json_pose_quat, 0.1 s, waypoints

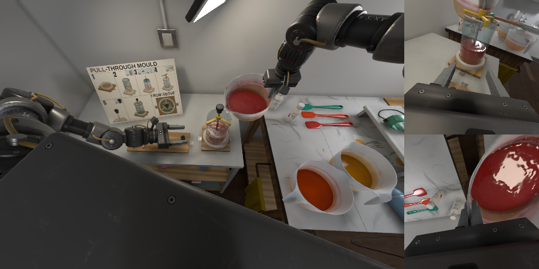R 647 -79 260, 18 -1 -98, -32 94 -7, 4. L 411 232 114, 56 -77 -31, -81 -58 0, 70. Base. Head 21 59. Camera 115 24 702, 48 19 -86, 36 -93 0
{"right": {"position": [0.647, -0.079, 0.260], "rotation": [0.087, -0.166, 0.982, -0.019], "gripper": 0.004}, "left": {"position": [0.411, 0.232, 0.114], "rotation": [0.267, 0.720, -0.370, 0.523], "gripper": 0.070}, "base": [0.000, 0.000, 0.000], "head": [0.371, 1.031]}

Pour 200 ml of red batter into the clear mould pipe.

{"right": {"position": [0.648, -0.079, 0.258], "rotation": [0.073, -0.163, 0.984, 0.007], "gripper": 0.000}, "left": {"position": [0.411, 0.232, 0.115], "rotation": [0.268, 0.719, -0.370, 0.524]}, "base": [0.000, 0.000, -0.001], "head": [0.372, 1.028]}
